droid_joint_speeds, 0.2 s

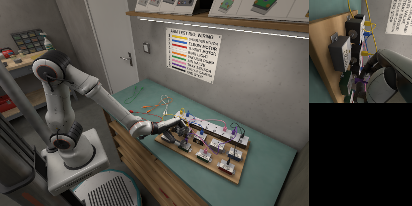R joints 29 9 139 158 45 111, 584 -295 66, 41 -75 -52, 91 40 14, 0, tips 25 51 155, 26 79 156, 9 64 88, -15 62 79, -32 60 72. Torso joints 479. Base. Camera 191 -675 731, 38 70 -60, 85 -52 -7

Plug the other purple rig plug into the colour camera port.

[-0.01, 0.03, 0.00, 0.01, 0.04, -0.03, 1.00, 0.000, 0.000, 0.000, 0.000, 0.000, 0.000, 0.000, 0.000, 0.000, 0.000, 0.000, 0.000, 0.000, 0.000, 0.000, 0.000, 0.000, 0.000, 0.00]
